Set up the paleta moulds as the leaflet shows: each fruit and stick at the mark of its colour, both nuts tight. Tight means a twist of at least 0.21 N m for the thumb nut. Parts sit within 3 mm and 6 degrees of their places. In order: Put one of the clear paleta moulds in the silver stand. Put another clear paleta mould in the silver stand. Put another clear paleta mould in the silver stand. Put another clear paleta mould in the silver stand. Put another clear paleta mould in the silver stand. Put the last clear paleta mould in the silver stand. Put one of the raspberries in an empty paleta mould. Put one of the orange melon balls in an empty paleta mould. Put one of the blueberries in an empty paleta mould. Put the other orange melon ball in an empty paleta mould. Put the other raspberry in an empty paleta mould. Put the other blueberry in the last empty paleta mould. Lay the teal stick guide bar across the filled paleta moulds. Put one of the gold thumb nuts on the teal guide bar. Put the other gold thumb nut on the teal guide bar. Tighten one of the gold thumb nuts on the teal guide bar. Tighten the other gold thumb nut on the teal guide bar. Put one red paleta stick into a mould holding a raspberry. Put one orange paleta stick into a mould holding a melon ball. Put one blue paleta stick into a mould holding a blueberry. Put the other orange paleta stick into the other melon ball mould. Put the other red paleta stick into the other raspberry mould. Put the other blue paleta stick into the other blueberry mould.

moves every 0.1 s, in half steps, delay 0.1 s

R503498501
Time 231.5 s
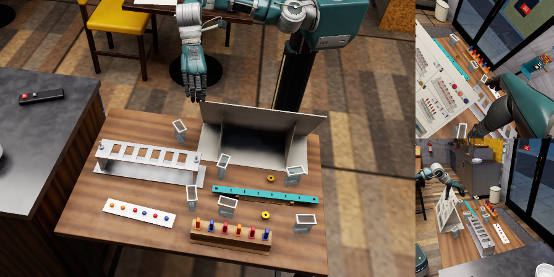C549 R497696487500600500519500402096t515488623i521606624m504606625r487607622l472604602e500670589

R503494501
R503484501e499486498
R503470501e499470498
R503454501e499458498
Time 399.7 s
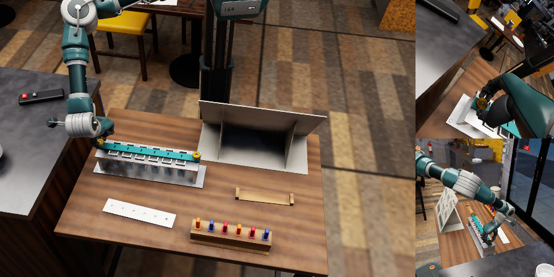C549 R414740461500600499521501598020t514529624i524564625m506563625r490541557l478541551e410644502

R499498504500618500500r500502499
R499498504498618501500t504521493m500491496
R499498504498614501500i499491497r500501500
R500498506498600501500t504520494m500491497
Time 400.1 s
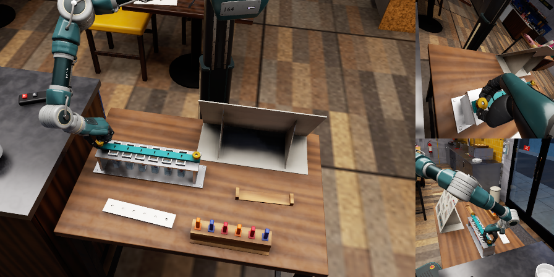C549 R413740461500600499591500542019t514529624i524564625m506563625r490543556l478542551e404642513

R501498504498580501500
R501498504498548501500t504519494
hold
R501498504500504500500i498492498m500492497
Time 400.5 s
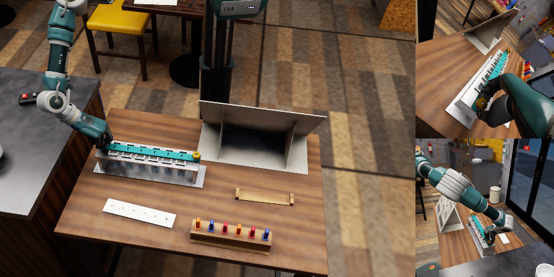C549 R413740461500600499600500496019t514529624i524564625m506563625r490543556l478542551e402639519

Rt504518495i498493498
hold
Rt503513496i499494498m499494497
R502498506498496501500t501505499i500498499m500498499
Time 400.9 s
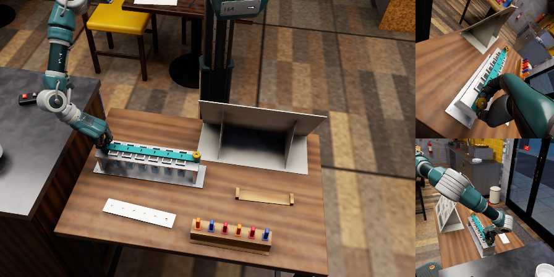C549 R413740461500600499600500496020t515529624i524564625m507564625r490543556l478542551e402639519

R501498504498488501500t500499500i500501500m500501500
R501498504500464500500t500499500i500501500
R501500504500438500500t500498500i500502500m500502500
R501500504500412500500t500498500i500502500m500502500
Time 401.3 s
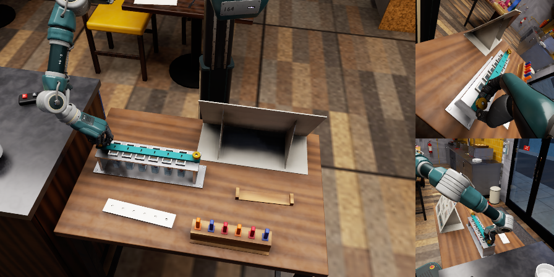C549 R413740461500600499600500507023t515527625i524566625m506565626r490543556l478542551e402640518

R503498501500394500500t500496500i500504500m500505500r500499501l500499501e530524434
R502498499501384502500t500497500r500500503l501498503
R502496499501382502500m500502500r500499504l501498505
R503498503501382502500r500497505
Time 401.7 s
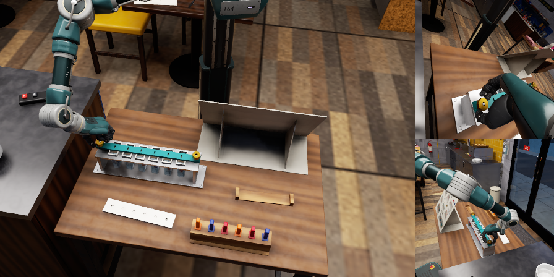C549 R413740462500600498565501576031t515523625i524570625m506570626r490543558l478540553e408644505

R503498503501382502500r500498505
R503498501501382502500r500499505l500500502
R503498501501382502500t500501500e504488488
R503498501500382500500l500500502
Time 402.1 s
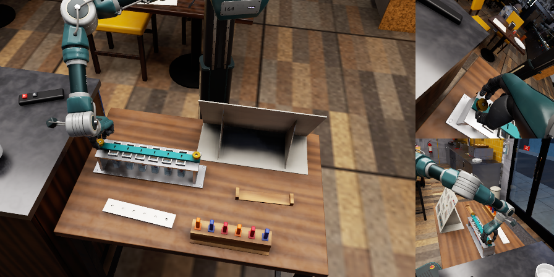C549 R413740462500600498498502600032t514523625i524570625m506570626r490540564l479539557e410644502

R503498501500382500500r500500501
R503498503500382500500l500500502
R503498501498384501500
R503500501498384501500
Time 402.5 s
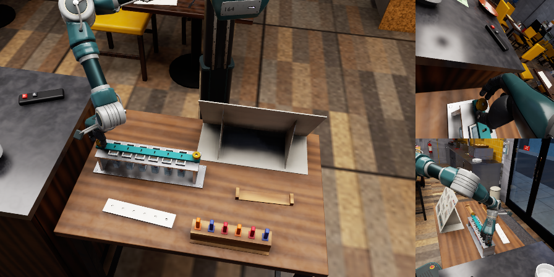C549 R414740461501600499418502557031t515524624i524570625m506570626r490540566l478539559e407640507

R503500503498384501500l501500500
R503500503498384501500
R503498503498388501500
R501498504500402500500
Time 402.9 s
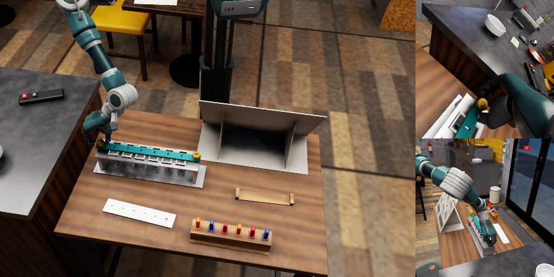C549 R414740461501600498401501489031t515524624i524570625m506570626r490540566l479539559e403638517

R501498504500422500500
R501498504498454501500
hold
hold
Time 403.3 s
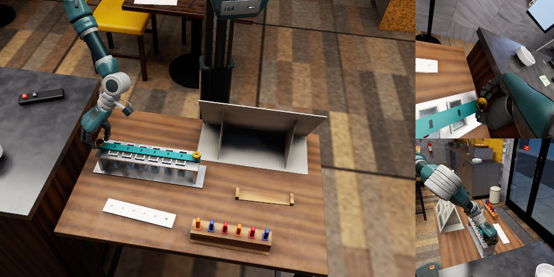C549 R414740462500600499421500438031t515524624i524570625m506570626r490540566l479539559e400634528

R502500499
Rt500503500i500498500m500496500
Rt500505500i500495500m500494500
Rt500505500m500494500
